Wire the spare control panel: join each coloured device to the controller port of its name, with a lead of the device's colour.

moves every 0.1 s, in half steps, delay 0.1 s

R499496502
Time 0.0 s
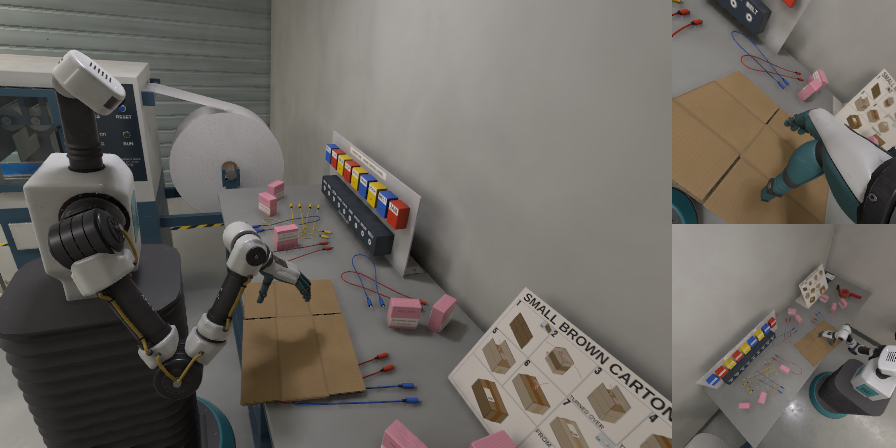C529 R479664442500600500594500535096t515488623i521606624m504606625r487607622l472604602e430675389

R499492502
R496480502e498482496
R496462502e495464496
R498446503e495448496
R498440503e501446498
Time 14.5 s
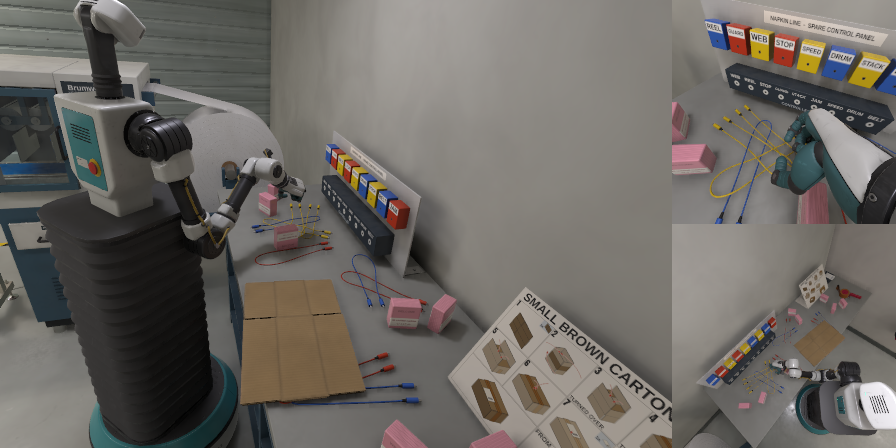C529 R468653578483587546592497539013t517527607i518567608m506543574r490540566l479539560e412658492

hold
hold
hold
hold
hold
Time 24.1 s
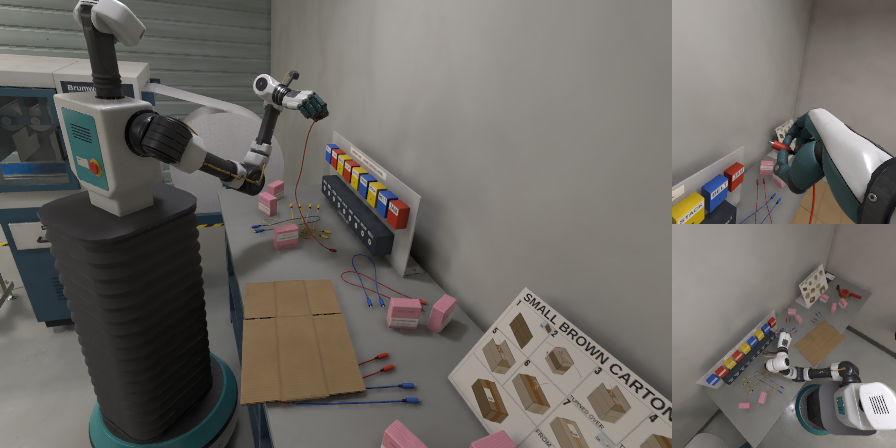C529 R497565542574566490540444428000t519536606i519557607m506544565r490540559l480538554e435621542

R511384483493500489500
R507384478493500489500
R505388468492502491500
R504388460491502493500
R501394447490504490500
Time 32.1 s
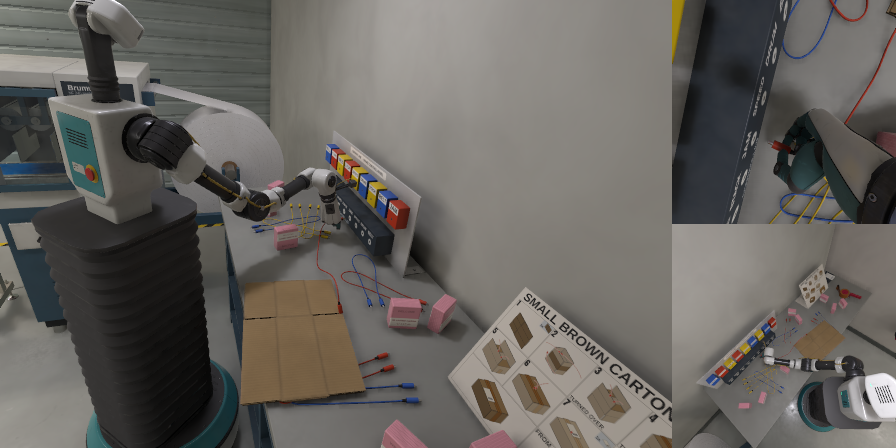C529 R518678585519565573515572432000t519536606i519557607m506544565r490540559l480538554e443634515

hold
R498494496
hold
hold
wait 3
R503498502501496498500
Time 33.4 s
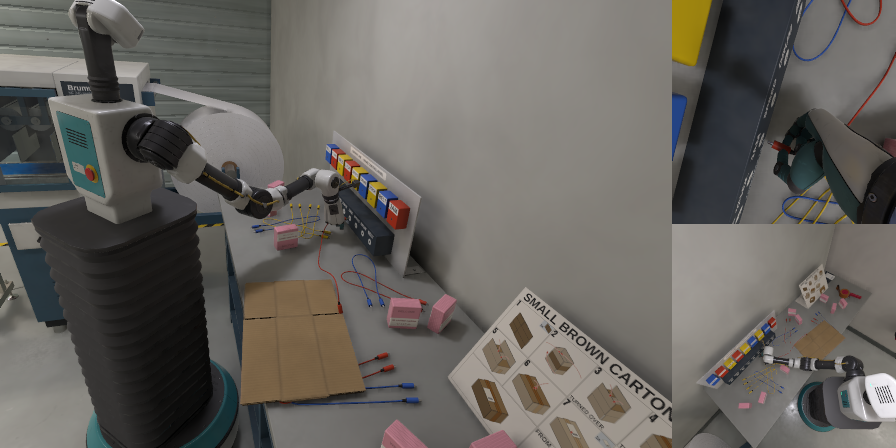C529 R521678586517565574519572433000t519536606i519557607m506544565r490540559l480538554e445632516

R508494503
R506496502
R507492501
R508490499
R510488500
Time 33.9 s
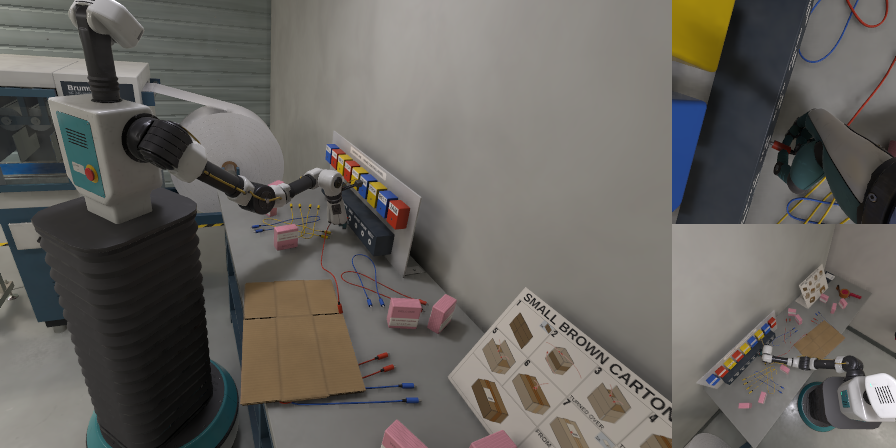C529 R523678587516565575519572433000t518536605i519557607m506544565r490540559l480538554e446629518

R512486501
R513486503
R515488504
R518488506
R521488506
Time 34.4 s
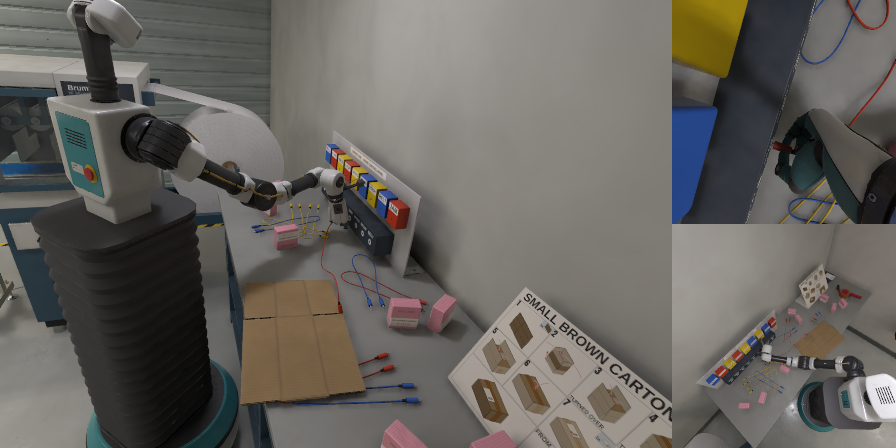C529 R525678587516565574519572433000t517537605i518557607m506544565r490540559l480538554e448626519

hold
hold
hold
R506490502
R502490501
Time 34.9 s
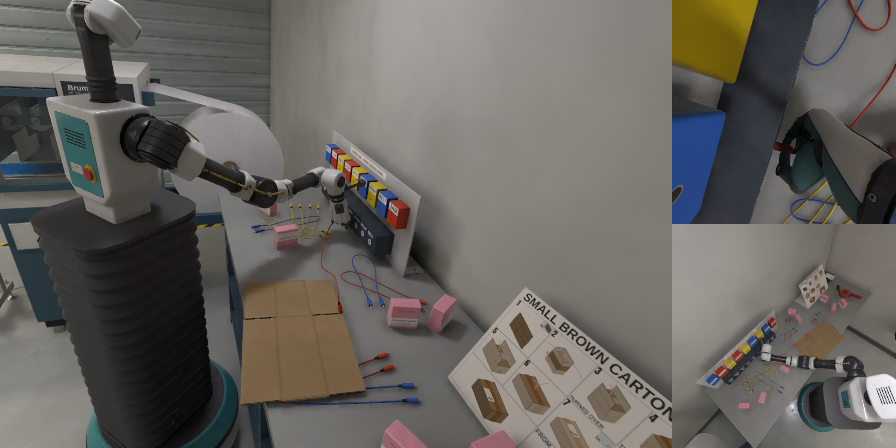C529 R526677587516565574519572433000t516537605i518557608m506544565r490540559l480538554e449624520

R497490500
R496490499
R496490499
hold
hold
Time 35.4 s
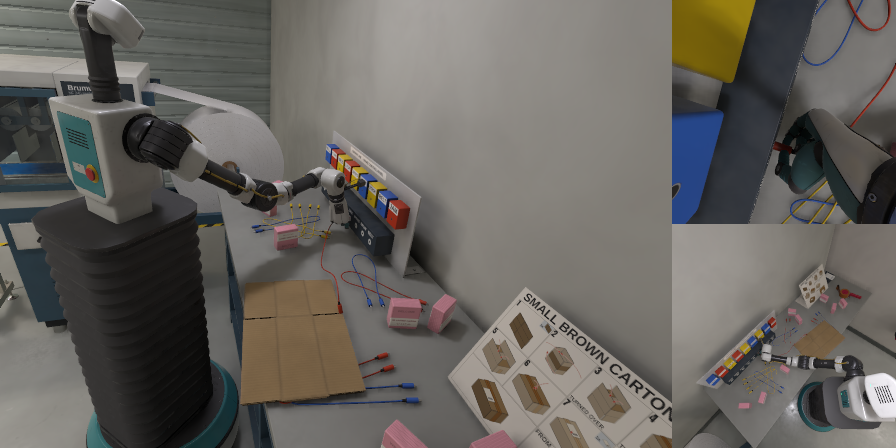C529 R526677587516565574519572433000t517537606i518557608m506544565r490540559l480538554e448627519

R496492499
R494494498
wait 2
Rt503520487i504479486l500499500
Rt501507496i502492496l499500500
R496494499t500499500i500501500l500501500
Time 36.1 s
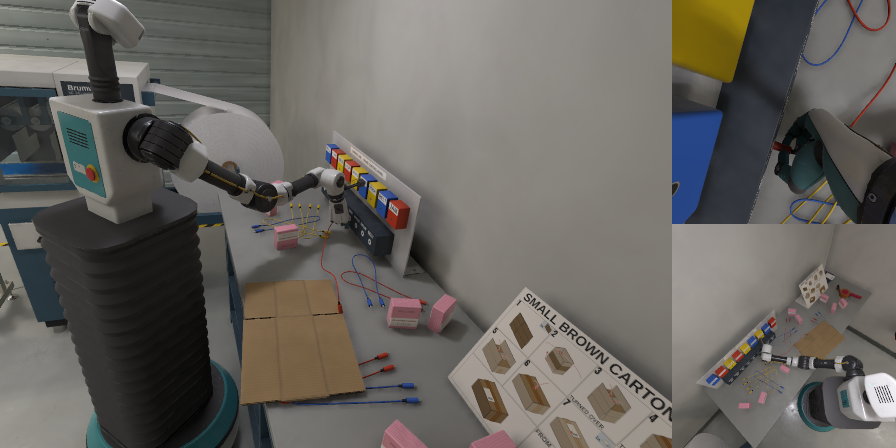C529 R525677587516565575519572433000t517537606i519557608m506544565r490540559l480538554e448627519

Rt500497500i499503500l501500500
R497496500t500495500i499504499l501500500
Rt499490501i498509499m500500504r500500503l500500502
Rt500493501i499509499m500500506r500500504l500500503
Rt500496500i499505500m500500506r500499503
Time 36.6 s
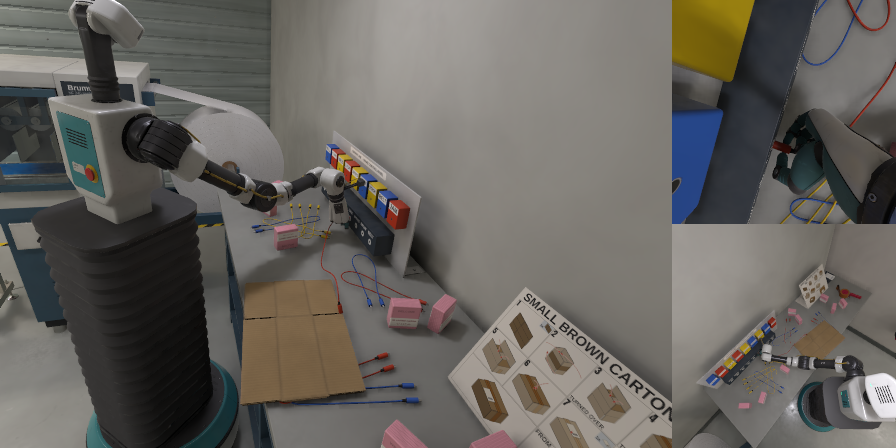C529 R525677587517564575520572433008t518530606i518563608m506543566r490540559l479538555e448627519

Ri500501500m500500505r500500502
Ri500498500r500500502l500500501
R497494498497500498500r500500502l500500501
R494480488487498487500r500500502l500500501
R486462479476498476500r500500502l500501501
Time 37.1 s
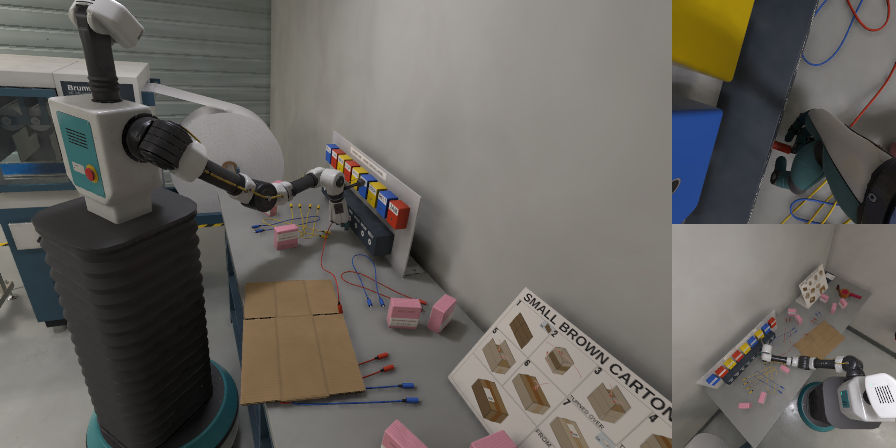C529 R525677587517565574520571433014t518526606i517567608m506543574r490539564l479538558e448627519

R461444469465496467500
R434428458457496461500r500501501l500501501
R418418443457498461500
R416412432459500465500
R438400426459498468500
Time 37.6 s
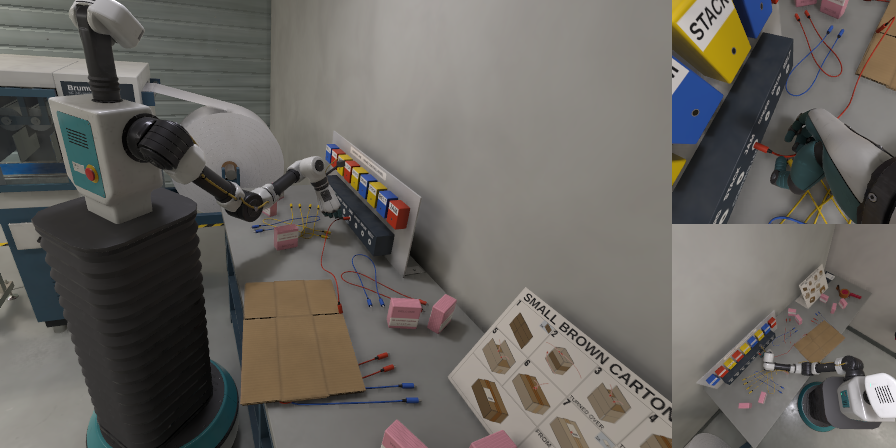C529 R515664577534577553538541417013t518526606i517567608m506543574r490540566l478539559e434638518

R467392426461496469500
R493390421464496472500
R517404417470498477500
R552450411485502486500
R579502409504506498500
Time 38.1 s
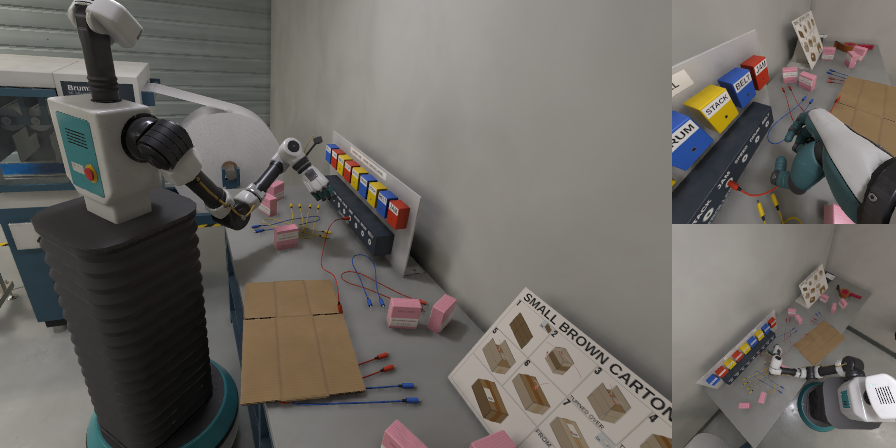C529 R509639557554579530546502411013t518526606i517567608m506543574r490540566l478539559e428643514

R591538414518508509500
R588552417525510517500
R576552422526514523500
R564546425526514525500
R550538433523514526500
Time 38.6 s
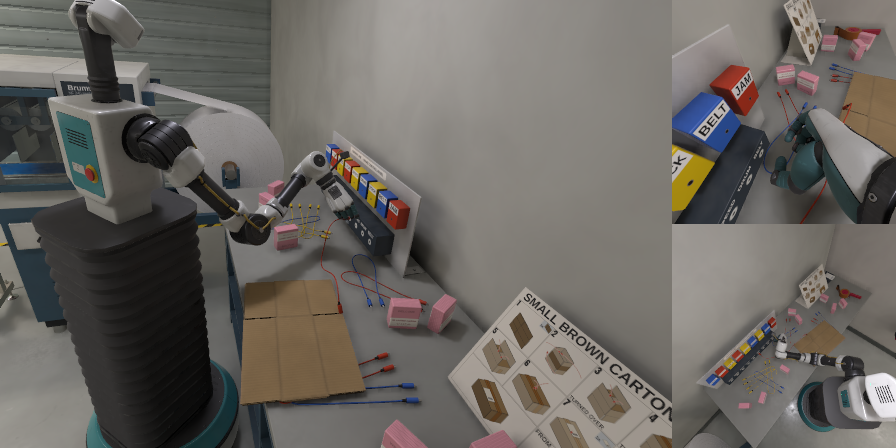C529 R531647535549579536538518409013t518526606i517567608m506543574r490540566l478539559e449642490

R538530438520514526500
R526520447517512524500
R516510460514510518500
R507504478509506512500
hold
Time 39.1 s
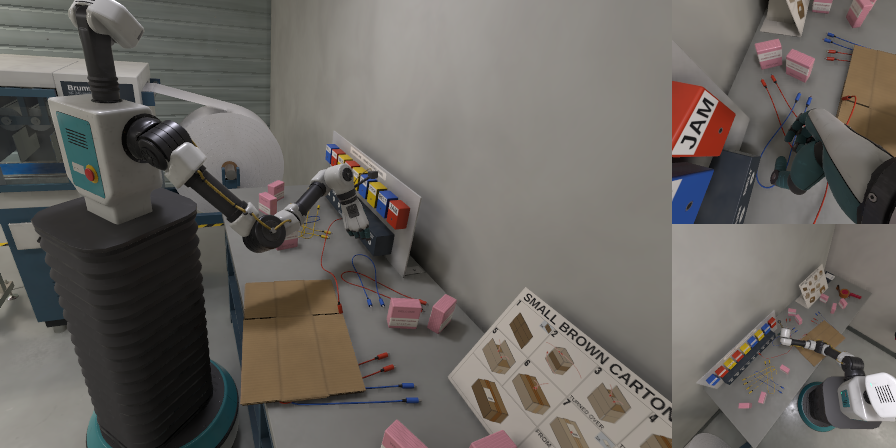C529 R541655521538581545521540411013t518526606i517567608m506543574r490540566l478539559e461634471

hold
hold
hold
hold
hold
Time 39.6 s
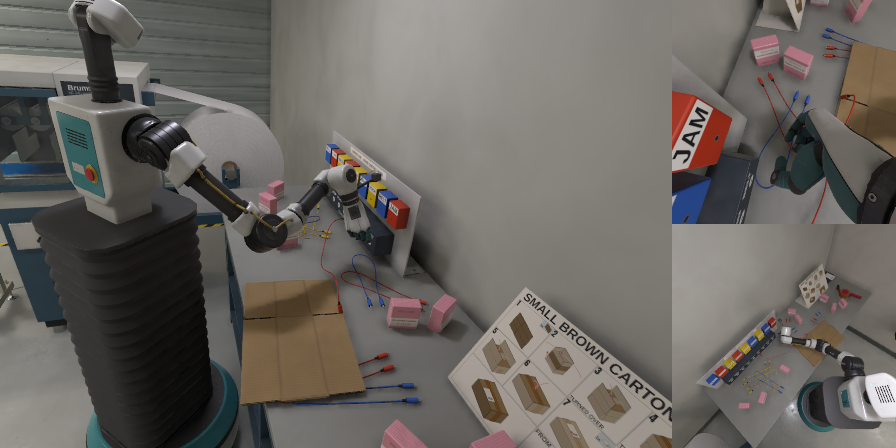C529 R541655520536581546519542411013t518526606i517567608m506543574r490540566l478539559e462632469

R497498500
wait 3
B498498500
B494492500
B488484500
B484478500
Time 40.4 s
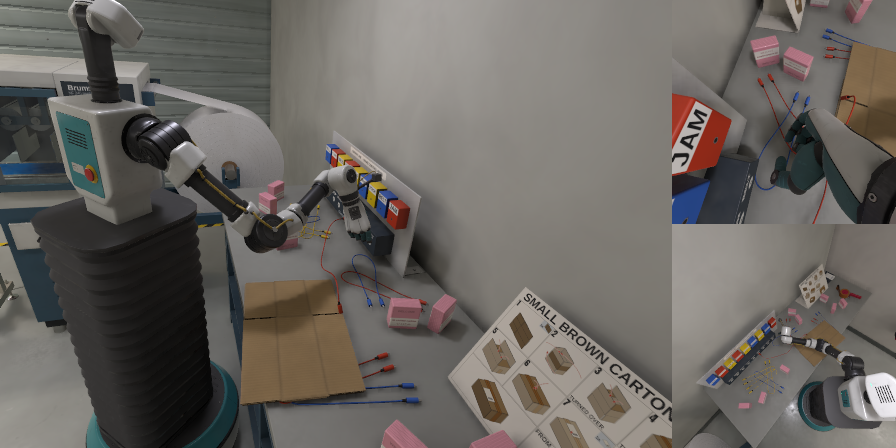C529 R542655519536581546520541411013t518526606i517567608m506543574r490540566l478539559e463633468

B483478500
B487482500
B493491500
hold
hold
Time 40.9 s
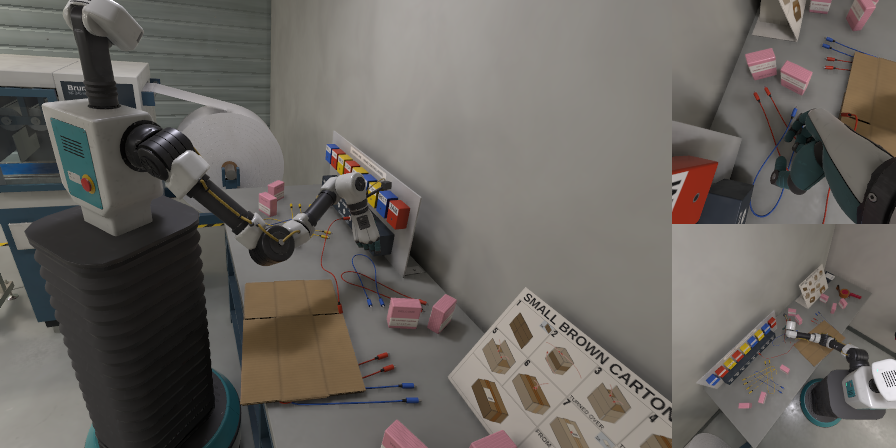C529 R547656506536581546519542411013t518526606i517567608m506543574r490540566l478539559e467633457

hold
hold
hold
hold
hold
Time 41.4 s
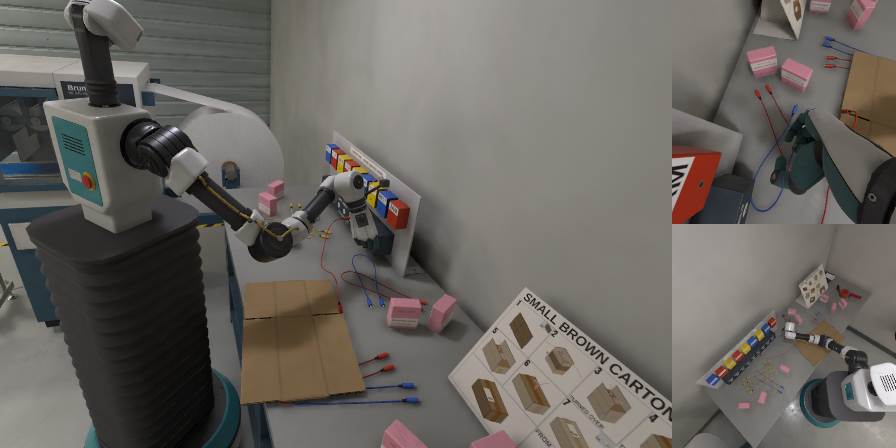C529 R546656508536581546519542411013t518526606i517567608m506543574r490540566l478539559e467633458

hold
hold
hold
R501500486504504508500
R502504468508510516500
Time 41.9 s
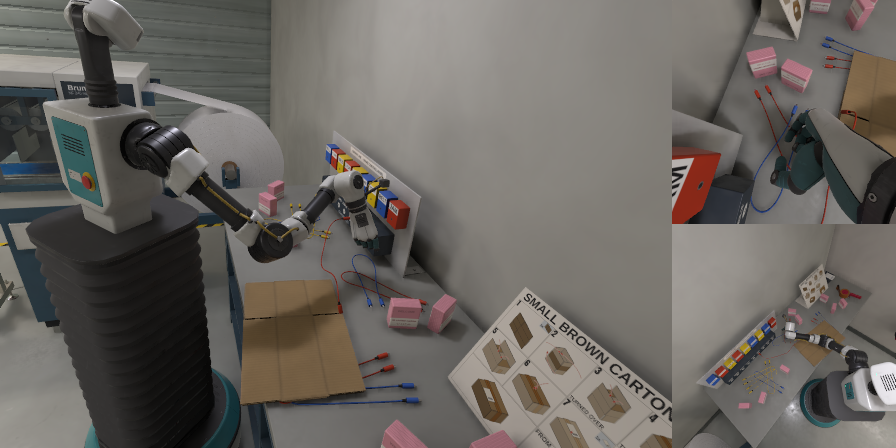C529 R546656509536581546519542411013t518526606i517567608m506543574r490540566l478539559e467633457

R504506450512514527500
R500506442514518534500
R497506436514520537500
R492510435515522540500
R487516432515524542500
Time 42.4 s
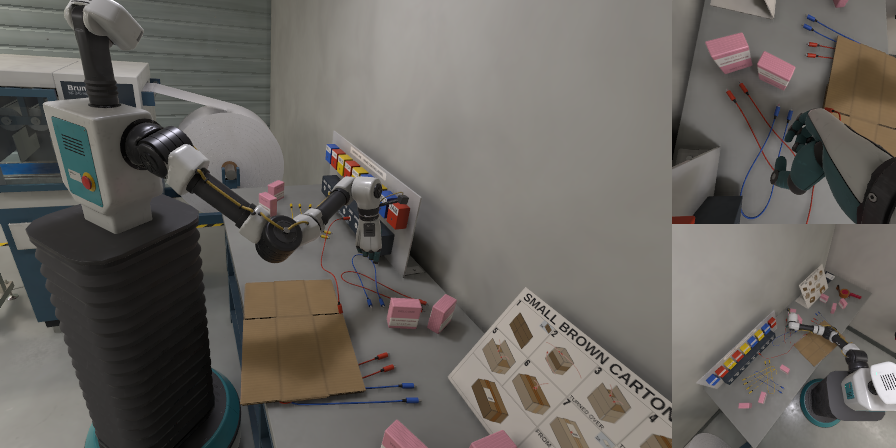C529 R546659495521584551493553415013t518526606i517567608m506543574r490540566l478539559e474621444

R483522431517526544500
R476528423517528544500
R470532421518528545500
R463534415520530546500
R455536411521532547500
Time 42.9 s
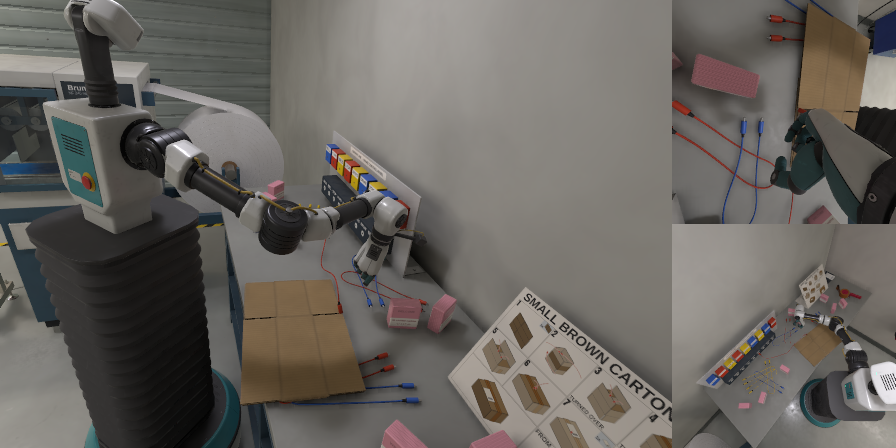C529 R541666476503580560453554430013t518526606i517567608m506543574r490540566l478539559e478604431

R448536411523536546500
R439536412524538547500
R434534413527542547500
R434532423528546542500
R449530452527546534500
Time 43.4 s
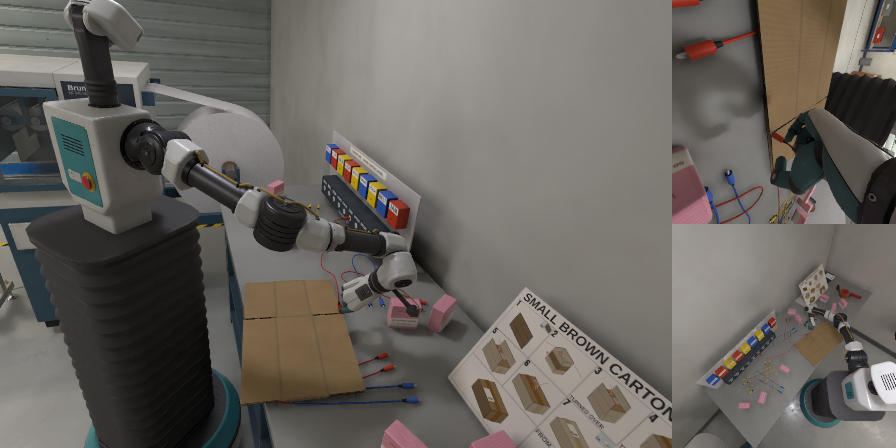C529 R528676454497565576415539464013t518526606i517567608m506543574r490540566l478539559e477598424

R464528484523542526500
R477528513518534516500
R486524525511524511500
R491512521506514505500
hold
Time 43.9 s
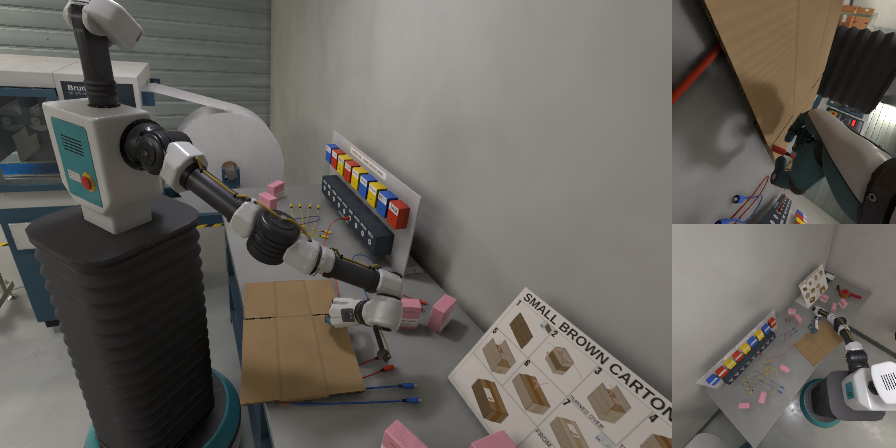C529 R523684452512552585403525498013t518526606i517567608m506543574r490540566l478539559e474607424

R495494503
hold
hold
R490494520498500499500
R486496535496502499500
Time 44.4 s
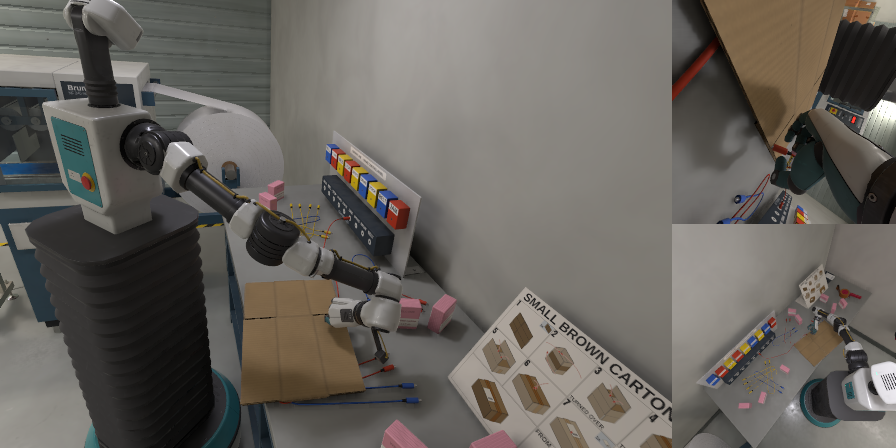C529 R523684452513552585403526499013t518526606i517567608m506543574r490540566l478539559e474608424

R482498536
R484500530
hold
R494496508
hold
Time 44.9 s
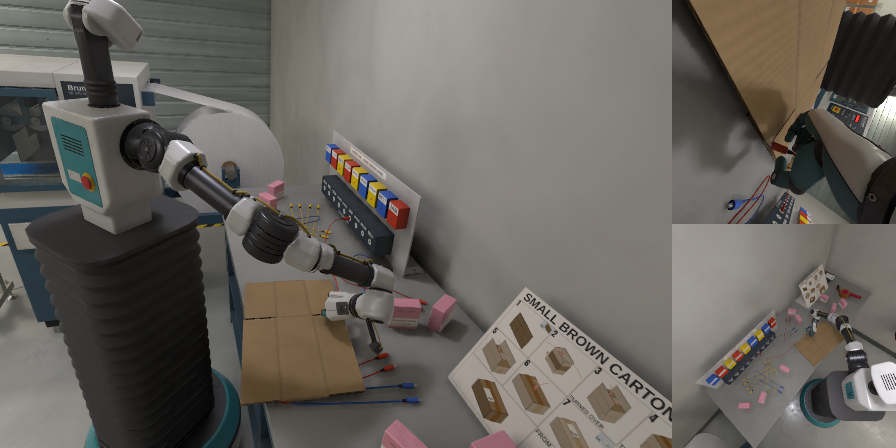C529 R521685459514553584403526499013t518526606i517567608m506543574r490540566l478539559e473604420

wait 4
R495492503
R493492505498500499500
hold
hold
hold
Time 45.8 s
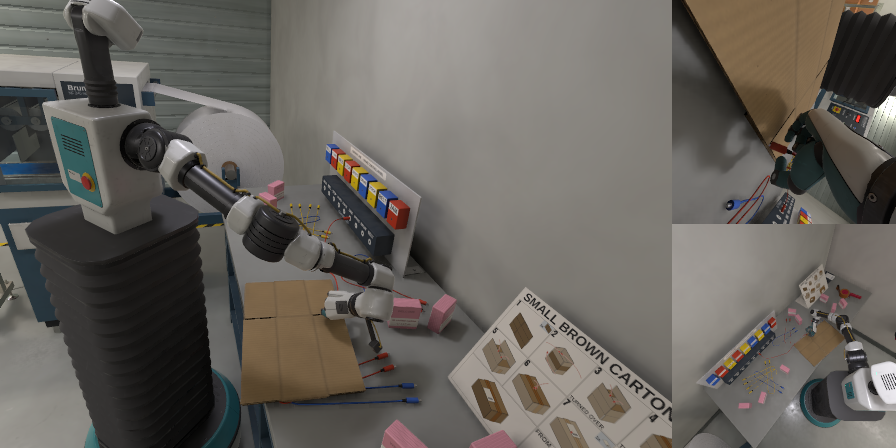C529 R521685459514554583404526499013t518526606i517567608m506543574r490540566l478539559e473602419

R497500508498500499500
R496504515497500498500
R494502518
R492500517
R493498512
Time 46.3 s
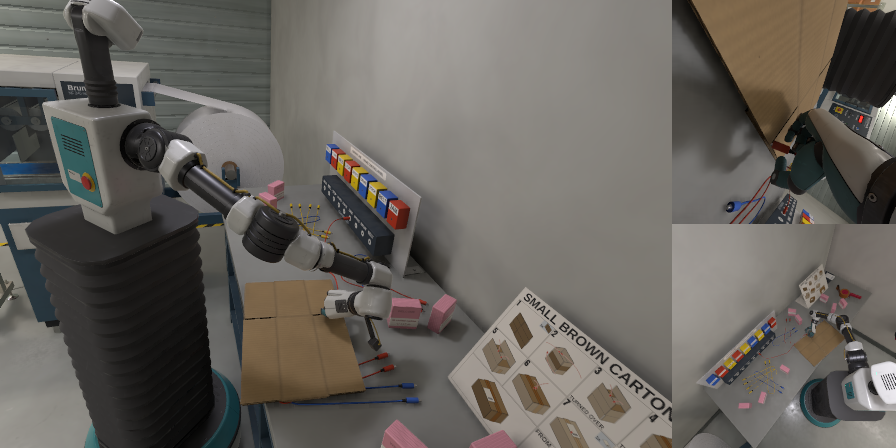C529 R520686462514554583404527499013t518526606i517567608m506543574r490540566l478539559e473603419

R493498509
hold
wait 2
Rt500505500i501495500
hold
Ri501495500
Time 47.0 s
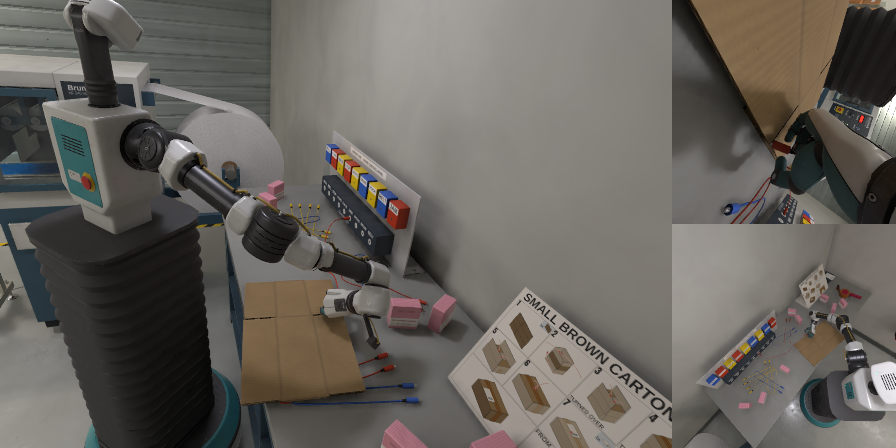C529 R520686463514554583404527499012t518527606i517566608m506543574r490540566l478539559e473603419

Rt500502500i500495500
Ri500495500
Rt500502500i500495500
Rt500503500i501495500
Rt500500499i500499500
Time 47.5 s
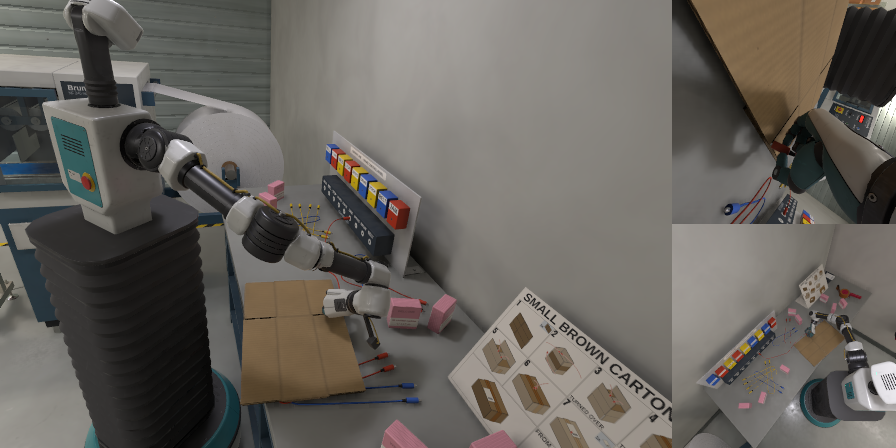C529 R520686463514554583404527499003t518532607i518558608m506543574r490540566l478539559e473603419

Rt501510494i502490493m500500499r500500499l501500499
Rt503521487i505481485m500500497r500500497l501500497
Rt504527482i506476480
Rm500500497r500500497l501500497
Rt504526483i506475481m500500497r500500497l500500498
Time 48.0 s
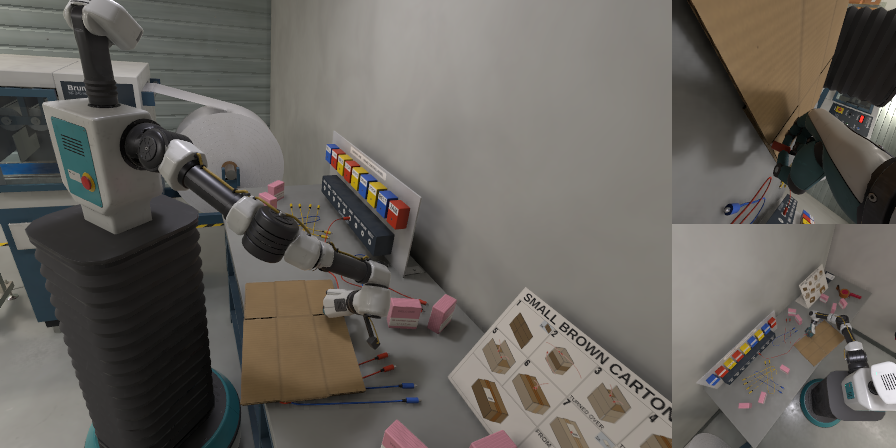C529 R520686463514554583404527499000t518535605i519556607m507543571r491540563l479539557e473603419

Rm500500497l500500498
Ri506475480m500500497r499500497l500500498
hold
Rt504525482m500500497r500501497l500501498
Rl502499501
hold
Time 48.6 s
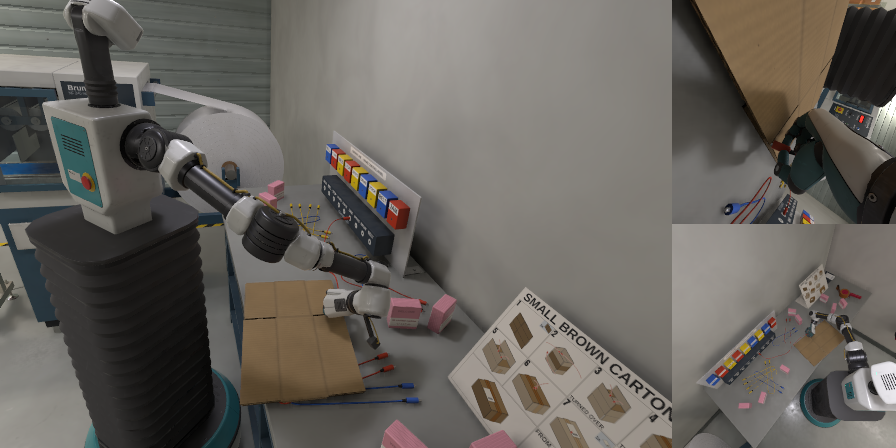C529 R520686463514554583404527499000t518536605i519557607m507543566r490540558l479540553e473603419

Rm500500499
Ri506474479
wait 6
R491472508500488500500
R486446515500474497500
R487422530501460493500
R490410545501452488500
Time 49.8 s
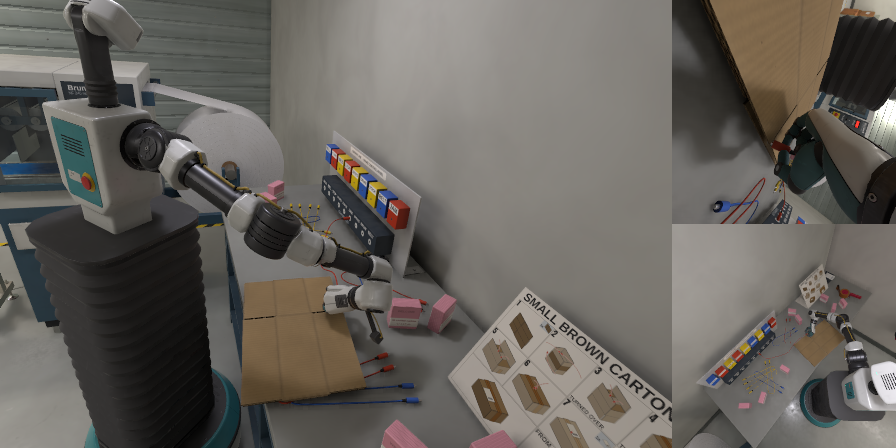C529 R519682464508554584404528491000t518536605i519557607m507543564r491541558l480538554e474599420

R503410564501452483500
R515420581501458476500
R521426590502464468500
R521430590502468466500
R522430588501470463500
